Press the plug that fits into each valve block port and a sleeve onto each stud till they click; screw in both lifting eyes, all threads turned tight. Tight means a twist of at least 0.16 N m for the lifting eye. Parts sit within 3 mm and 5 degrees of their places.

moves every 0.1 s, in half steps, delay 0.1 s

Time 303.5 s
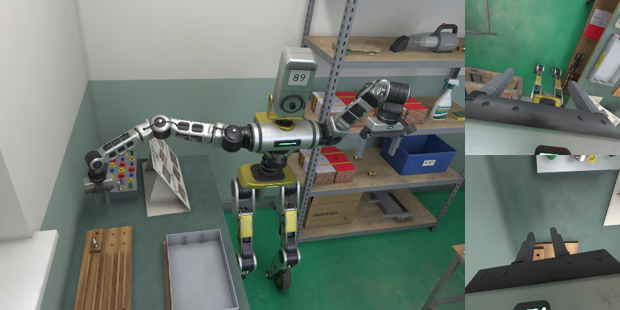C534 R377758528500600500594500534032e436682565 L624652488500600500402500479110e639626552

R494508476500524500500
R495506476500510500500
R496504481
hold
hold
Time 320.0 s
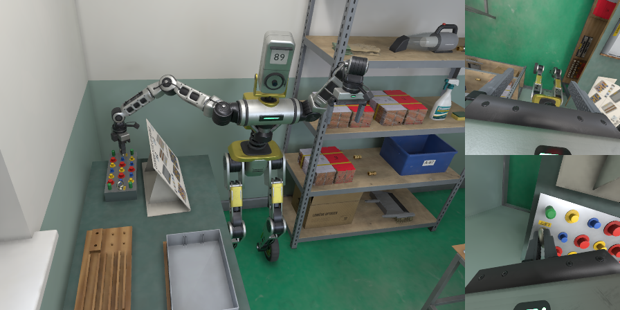C534 R372761630500600500566500425008e432671648 L611652542500600500402500480110e627626607

hold
hold
hold
R500492500
R500478500
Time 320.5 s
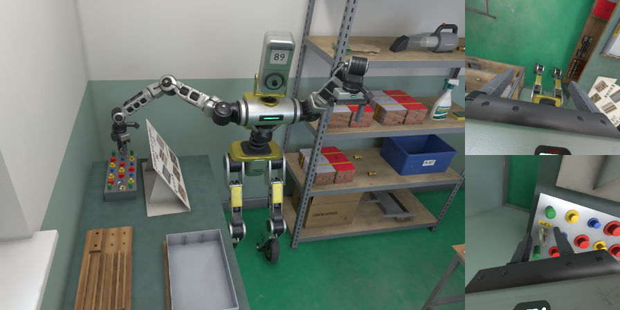C534 R372761630500600500566500425044e432671648 L611652542500600500402500480110e628626607

R500478500500472500500
R500490498500428500500
R500498498500400500500
R500500500500394500500
R500500502500394500500
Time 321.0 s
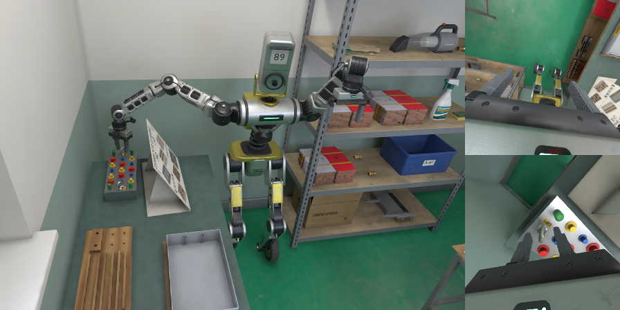C534 R372758630500600500592500461044e434671650 L611652542500600500402500480110e628626607

R500500500500394500500
R500500500500392500500
R500500500500392500500
R500500500500394500500
R500502500500394500500
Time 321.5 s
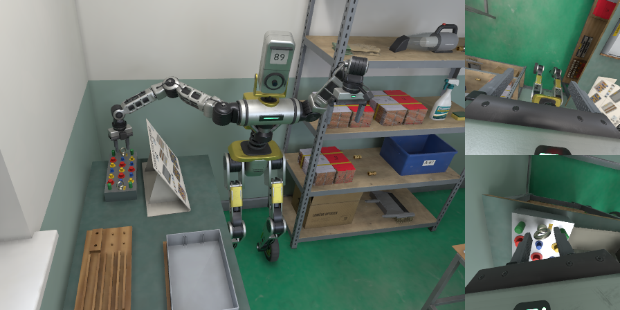C534 R372757630500600500575500566044e435676655 L611652542500600500402500480110e628626607

R500502500500392500500
R500500500500392500500
R500500500500394500500
R500500500500394500500e501506502
R500500500500392500500
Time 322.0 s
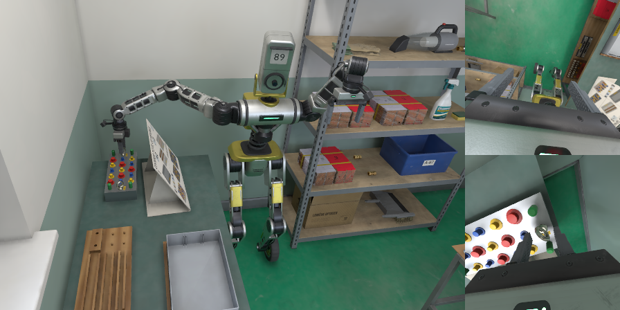C534 R372758630500600499484501599044e435681657 L611652542500600500402500480110e628626607

R500500500502392500500
R500500500502394500500
R500500498500394500500
R500500500500392500500
R500500500500392500500
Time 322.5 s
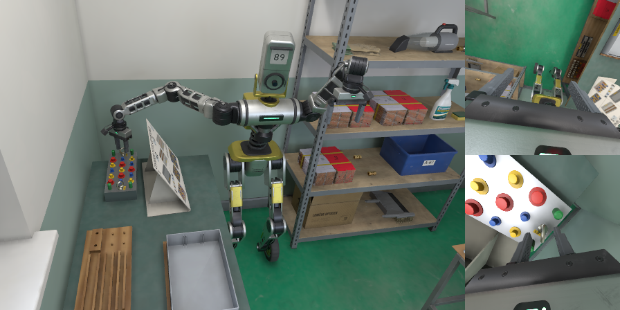C534 R372758630500600500412500548044e436683658 L611652542500600500402500480110e627626607

R500500500500394500500
R500500500500394500500
R500500500500392500500
R500500500500392500500
R500500500500394500500
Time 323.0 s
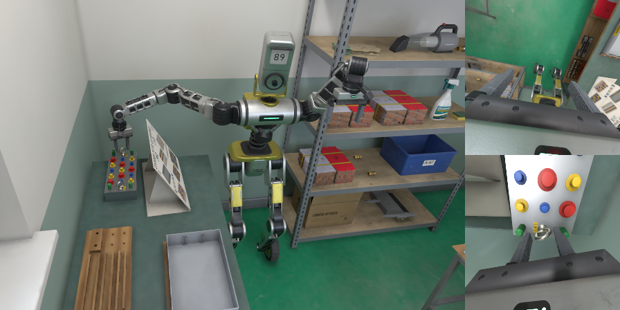C534 R372758630500600500413500450044e436686659 L611652542500600500402500480110e627626607

R500500500500394500500
R500500502500392500500
R500500500500392500500
R500500500500422500500
R500500500500466500500
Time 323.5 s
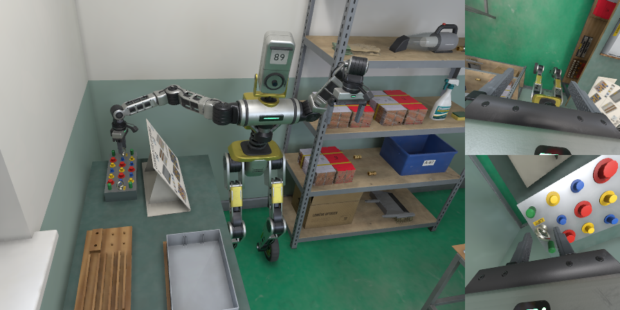C534 R372758630500600500504500400044e436688659 L611652542500600500402500480110e627626607

R500500500500492500500
hold
R500500500500500500460
R500500500500500500460
R500500500500500500474
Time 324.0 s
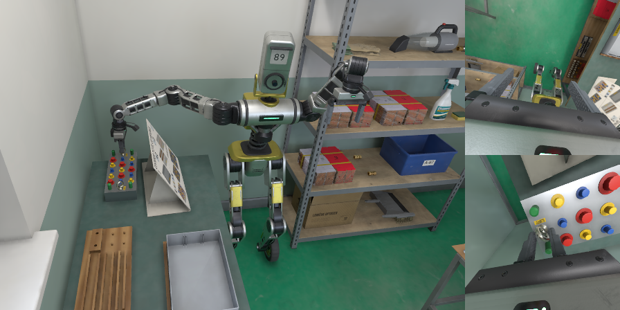C534 R372758630500600500512500401013e436689659 L611652542500600500402500480110e627626607

hold
R500500500500502500500
R500500500500528500500e499490498
R500500500500572500500
R500500500500598500500
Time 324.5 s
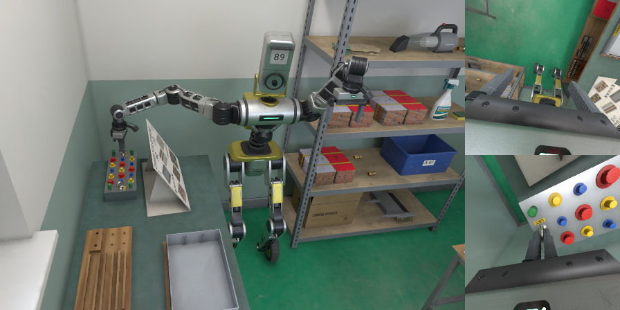C534 R372758630500600500496500400008e436688659 L611652542500600500402500480110e627626607

R500500500500606500500
R500500500500608500500
R500500500500608500500
R500500500500606500500
R500500500500606500500
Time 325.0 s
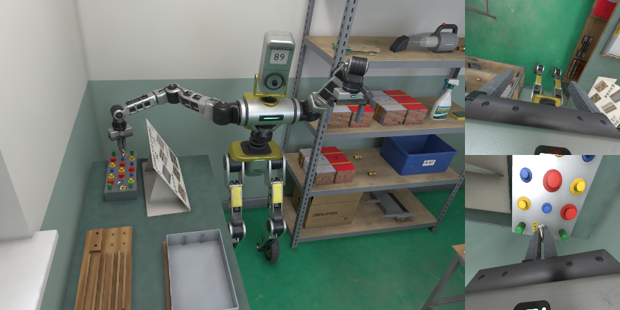C534 R372758630500600500419500441008e436686659 L611652542500600500402500480110e628626607

R500500500500608500500
R500500500500608500500
R502500500500606500500
R502500500500606500500e499482496
R502500500500608500500
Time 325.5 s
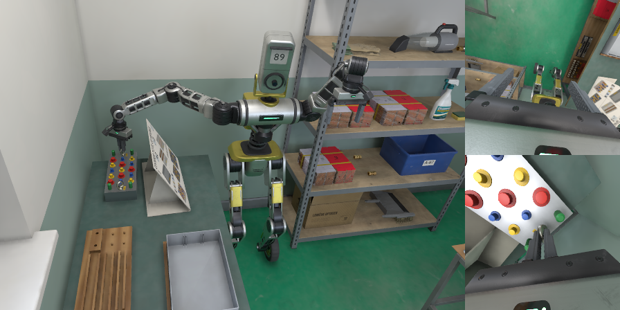C534 R372758630500600500411500546008e436684658 L611652542500600500402500480110e628626607

R502500500500608498500
R502500500500606498500
R502500500500606500500
R502500500500608500500
R502500500500608500500
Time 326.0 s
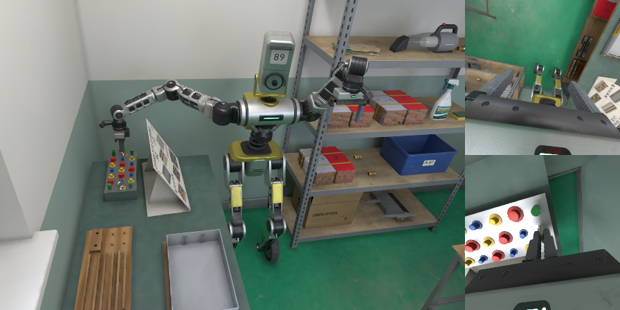C534 R372758630500600500492500600008e435681657 L611652542500600500402500480110e628626607

R502500499500606500500
R502500499498606500500
R502498499498608500500
R502498499500608500500e495478486
R502498499500606500500
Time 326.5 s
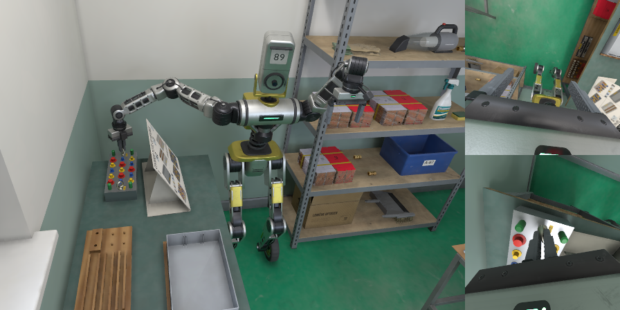C534 R372758630500600500581500559008e435677655 L611652542500600500402500480110e628626607

R502498499500606500500
R500498498500608500500
R500498498500608500500
R500498498500606500500
R500498498500606500500
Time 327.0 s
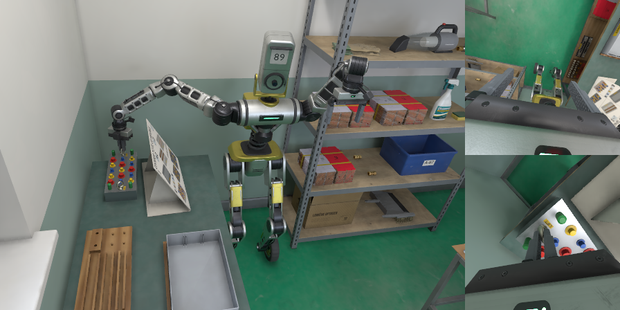C534 R372758630500600500593500463008e434672651 L611652542500600500402500480110e628626607

R500498498500578500500
R500498498500536500500
hold
hold
R500498498498500500536
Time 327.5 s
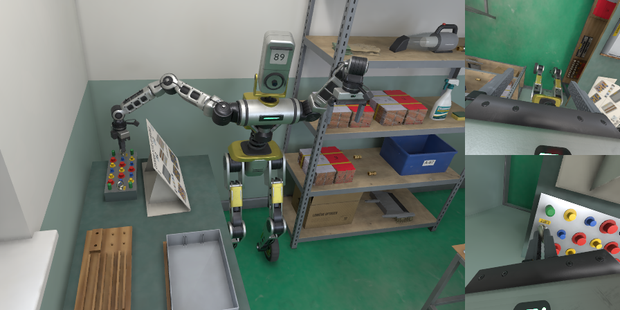C534 R372758630500600500567500425008e433670649 L611652542500600500402500480110e628626607

hold
hold
R500500502
R500500502502488500500
R500500500502450500500
